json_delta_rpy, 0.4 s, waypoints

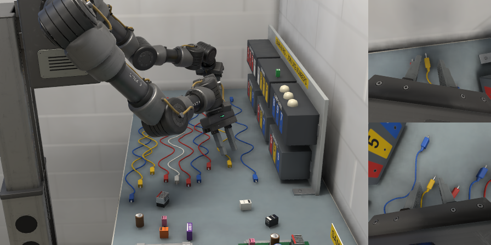R 515 -8 60, 24 -42 -88, -87 -50 0, 37. L 626 634 58, 30 52 -80, 86 -51 0, 37. Base. Camera 107 -1428 813, 17 90 -41, 98 -19 -2

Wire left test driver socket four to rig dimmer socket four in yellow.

{"right": {"position": {"x": 3.2, "y": 0.3, "z": -39.8}}, "left": {"position": {"x": 4.8, "y": -0.5, "z": -37.8}, "rotation": {"roll": 0.2, "pitch": -0.4, "yaw": 0.9}}, "base": {"forward": 0.1, "left": 0.0, "turn_left": 0.0}}
